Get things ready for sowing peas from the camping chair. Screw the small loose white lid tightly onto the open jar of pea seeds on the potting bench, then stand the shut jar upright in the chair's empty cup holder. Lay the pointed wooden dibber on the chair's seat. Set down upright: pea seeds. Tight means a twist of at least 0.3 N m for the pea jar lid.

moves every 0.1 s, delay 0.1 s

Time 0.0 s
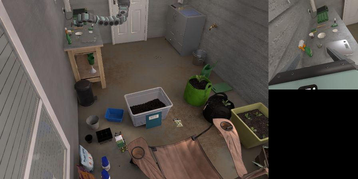C542 R303718794452559565587518547110e389689762

hold
B499498500
B496491500
B493482500
B489473500
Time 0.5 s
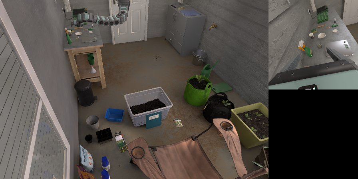C542 R304718797452559565587518547110e390689763

B486466500
B483458500
B480452500
B478447500
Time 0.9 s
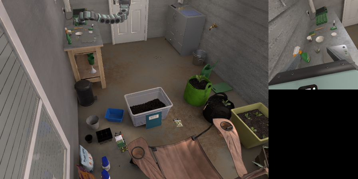C542 R306718814452559566587518546110e391689779

B477443500
B475439500
B474437500
B474437501
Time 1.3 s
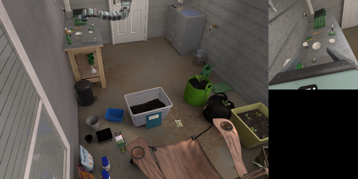C542 R309718842452559566587518546110e395689806

B475438501
B476440500
B477443500
B478447500
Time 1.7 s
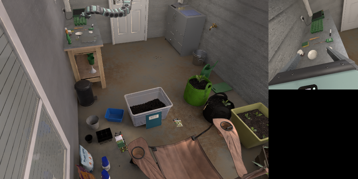C542 R313718871452559565587518547110e398689835

B480453500
B483459500
B486466500
B489474500
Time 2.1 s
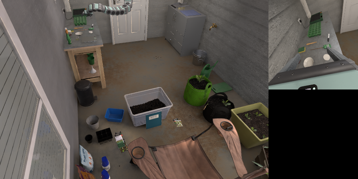C542 R315718892452559565587518547110e401689858

B493483500
B497491500
hold
hold
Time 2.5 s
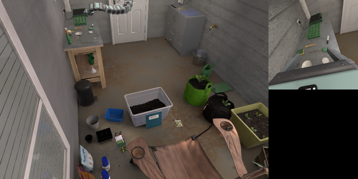C542 R316718900452559565587518547110e402689867

hold
hold
hold
R500503500
R500510500e500509500
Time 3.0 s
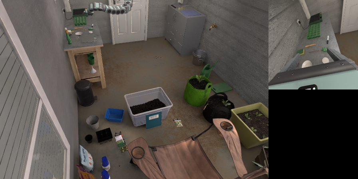C542 R316718899452559565587518547110e402689867

R500518500e500518500
R500523500e500523500
R500523500e500523500
R500519500e500521500
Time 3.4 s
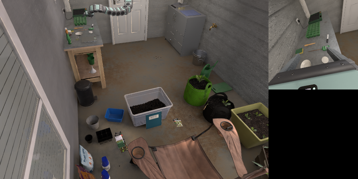C542 R316725899452559565587518547110e402695867

R500512500e500514500
R500504500
hold
hold
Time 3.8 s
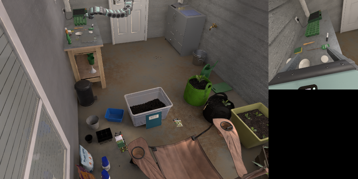C542 R316730899452559565587518547110e402701867

hold
hold
R499507503498498495497
R499516506495495489490
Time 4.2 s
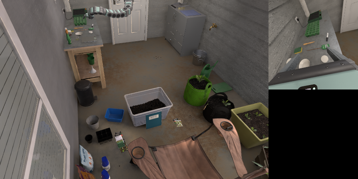C542 R316731899453559565587518547110e402701867

R498529512490490479500e483484524
R497540515485484472480e471488540
R495545519481480470500e462492553
R497546517479478470473e459484552
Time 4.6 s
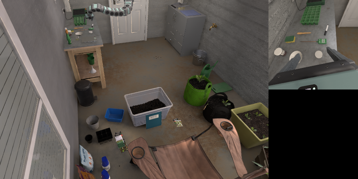C542 R315744905466581548580499560110e395696876

R497542515479477473500e459475547
R497537512479479478500
R498532511480481481500
R499524509483485486478
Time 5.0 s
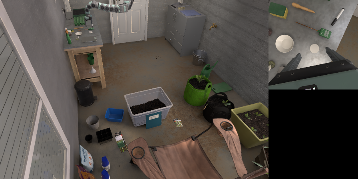C542 R314762911490598515557493582098e379688896

R498514506487489492500
R500507502492494496500e489498519
hold
hold
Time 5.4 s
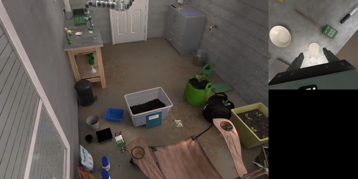C542 R314768913500600500545500590080e368684909

hold
hold
R501506501
R501512501
R502522501
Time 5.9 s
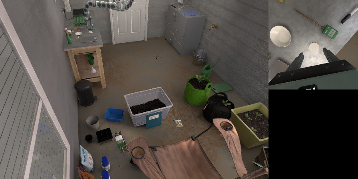C542 R314768913500600500545500590080e368684910

R503530501
R503535500
R503535500
R501527500
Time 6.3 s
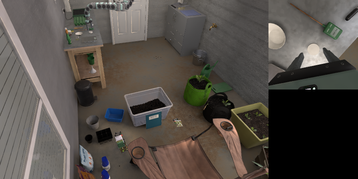C542 R315780914501600500545500590080e367690910

R500520500500500501500
R500513500
R500508500
hold
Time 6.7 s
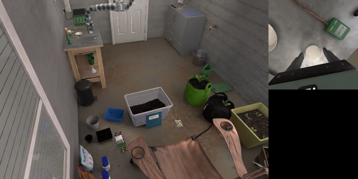C542 R316789914501600500544500590080e366695911

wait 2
R500500500500500500460
R500500500500500500460
R500500500500500500460
hold
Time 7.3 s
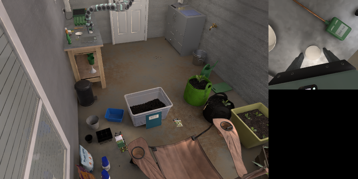C542 R316790914500600500544500590080e366695911

hold
R500500500500500500460
R500500500500500500460
R500500500500500500490
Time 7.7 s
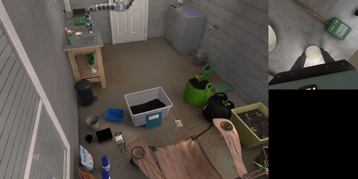C542 R316790914500600500544500590061e366695911

R500500500500500500490
R500500500500500500490
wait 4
R500496500
R501491500500499500500
R501483499500498500500
R502476498500497500500
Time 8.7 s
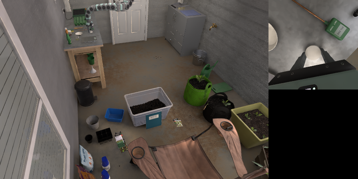C542 R316788914500600500544500590060e367694911

R503468497500496500500
R504464498501496499500
R504466498501496499500
R502470498501496499500
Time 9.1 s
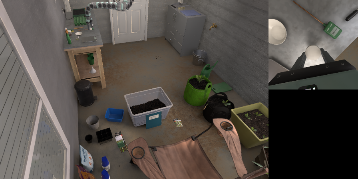C542 R317774913499600500539500592060e370687909

R503479498
R502487499500498499500
hold
R500498500
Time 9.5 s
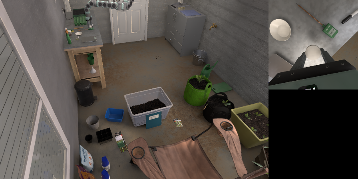C542 R318766912500600500535500594060e372682907

hold
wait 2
B501501500
B505505500
B514513500
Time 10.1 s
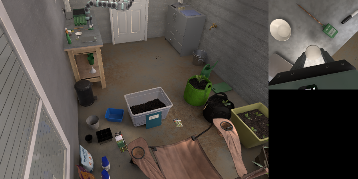C542 R318766912500600500535500594060e371682907

B524523500
Re501511498 B533531500
B539536500
B543540500
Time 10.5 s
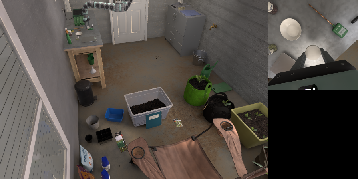C542 R309766898500600500535500594060e365683896

B544541500
B543540500
B540537500
B534532500
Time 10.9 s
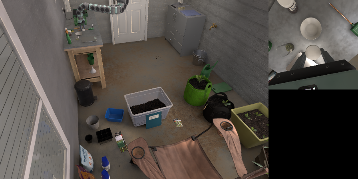C542 R296766876500600500535500594060e352685874

B526525500
B514516500
hold
hold
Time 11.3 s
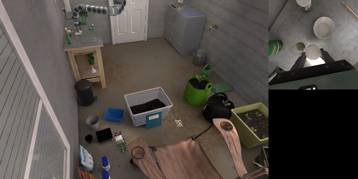C542 R289766864500600500535500594060e343685859

hold
hold
hold
hold
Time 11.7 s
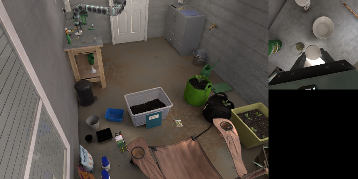C542 R290766865500600500535500594060e344685860

R497501496500499500500
R494501490500497500500
R488502482500494500500
R483504475500491500500
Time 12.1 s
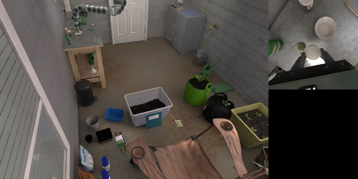C542 R288766862500600500532500595060e342685859

R479504470499490501500
R479504471499491501500
R484502478499493501500
R490501486499495501500
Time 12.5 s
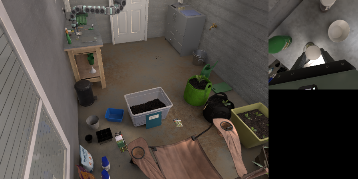C542 R280769850501600501520499598060e334685856

R495500492
hold
hold
hold
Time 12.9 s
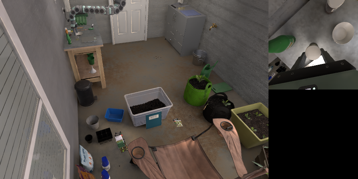C542 R278769848500600500517500599060e332685856

hold
R500503500
R500506500
R501509501
R501511501
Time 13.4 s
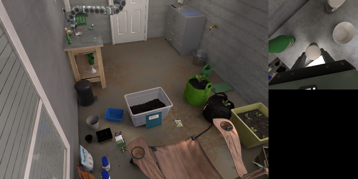C542 R278770847500600500517500599060e332686856

R500510500
R500509500500504500500
R500505500500523500500
R502507500500544500500
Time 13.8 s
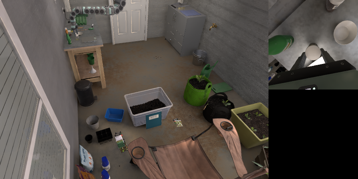C542 R278773848500600500518500598060e332688856

R503508501500556500500
R503508501500558500500
R503508502500558499500
R504508503499558499500
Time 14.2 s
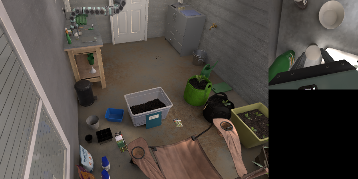C542 R278773847499600500578501563060e333690855

R504508503499559499500
R504509502500559499500
R505509502500558499500
R505509503500558499500
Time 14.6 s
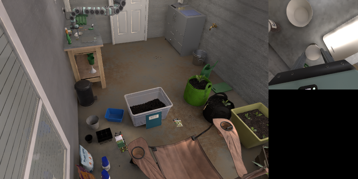C542 R278773847499600500599501485060e333690856

R505509502499559499500
R505509502499559498500
R506509501499558499500
R506509501500558499500
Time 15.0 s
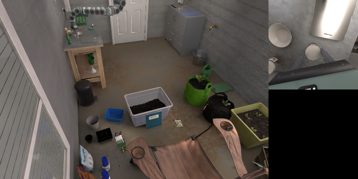C542 R278774848499600500555501417060e332690856

R506509501500558499500
R506509501499558498500
R506509500499559499500
R506509499499559499500
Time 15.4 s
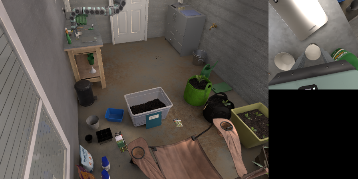C542 R278774848499600500476500403060e332690856

R505509499499558499500
R505509498499558499500
R505509498499558500500
R505509498500557500500
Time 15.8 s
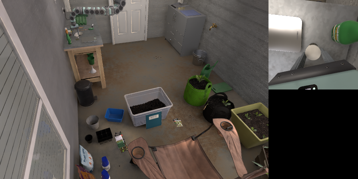C542 R278774848500600500412500453060e332690856

R504509498500552499500
R503509498499546499500
R502509499500538501500
R504509500500528500500
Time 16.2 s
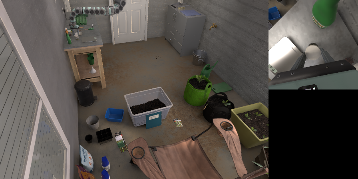C542 R278774848500600500403500525060e332690856

R504509501500516500500
hold
hold
hold
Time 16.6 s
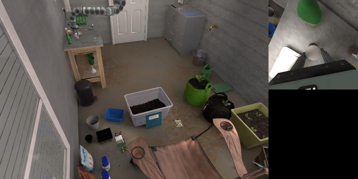C542 R279774847499600500412500548060e333690856

hold
hold
R503510502500505499500
R503510502500509499500
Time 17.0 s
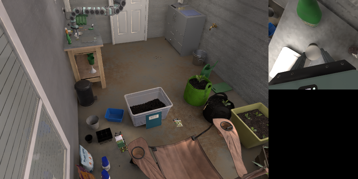C542 R279774847499600500413500549060e333690856

R504511502500510500500
R505511502501510500500
R505512502501511499500
R505512502500511499500
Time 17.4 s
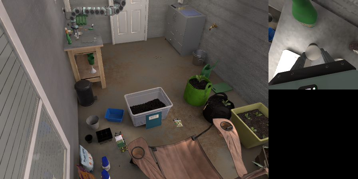C542 R278774847499600500419500559060e333690856

R505513503500511499500
R505513502501511499500
R505514503501511499500
R506514503500511499500
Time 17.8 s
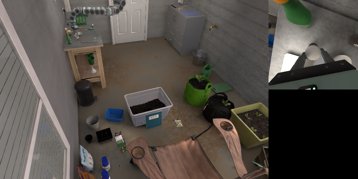C542 R278774847499600500428500570060e333690856

R506514503501510499500
R506515503501510499500
R506515503501511499500
R506515503500511499500
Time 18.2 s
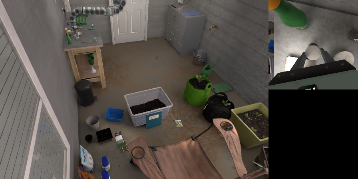C542 R278774847499600500438500579060e333690856

R507516503501511499500
R507516503501511499500
R507516503501511499500
R507516503500510499500
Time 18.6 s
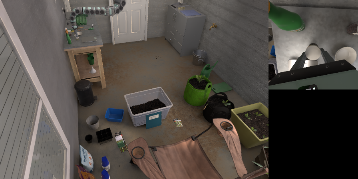C542 R278774847499600500450500587060e333690855

R507516503501507498500
R507516503501504498500
hold
hold
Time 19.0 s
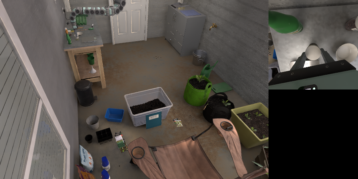C542 R278774847499600499458500591060e333690855

R507512503
R506507503
R505496502
R504483502
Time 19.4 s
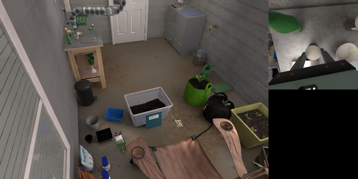C542 R279774847499600499458500591060e334690855

R499470499
R498464497500499500500
R500462495500494500500
R505464491500487499500
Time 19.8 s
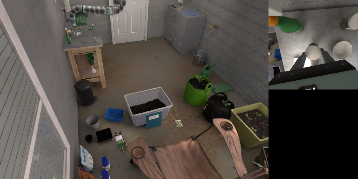C542 R279764848499600500458500591060e334684855

R513478484500474499500e511491485
R521494478501463500500
R527503476501458499500
R525503477501457500500
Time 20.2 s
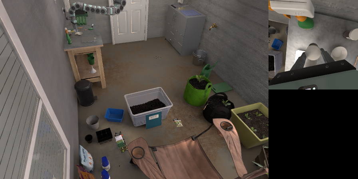C542 R284754841500600499430500572060e338681850

R525502478501456499500e526481475
R529503476500453499500e529472471
R533502470500447499500
R533503476501451501500
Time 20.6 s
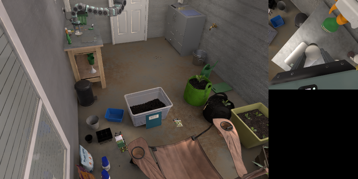C542 R294754832500600499402500518060e348680841

R523501485501462500500
R516500488500473499500
R510501493500484499500
R504501497500493500500
